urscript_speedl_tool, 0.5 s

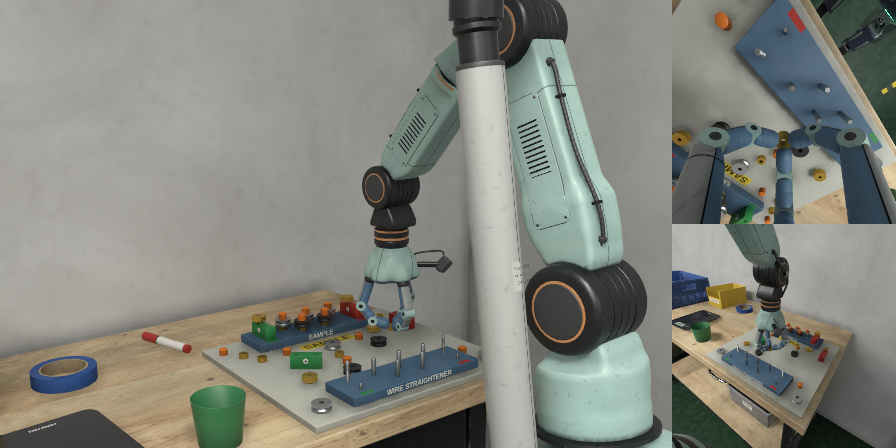R 90 424 1230, 0 100 0, -59 0 -81, 12, tips 0 -15 132, 12 7 132, -11 6 132. Base. Camera 509, 0 19 98, 100 2 0

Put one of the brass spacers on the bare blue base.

speedl(in_tool([0.029, 0.145, 0.013, 0.01, -0.01, -0.26]), a=5)
rq_move(255)
set_thumb([0.000, 0.000, 0.000])
set_index([0.000, 0.000, 0.000])
set_middle([0.000, 0.000, 0.000])
set_base([0.000, 0.000, 0.000])
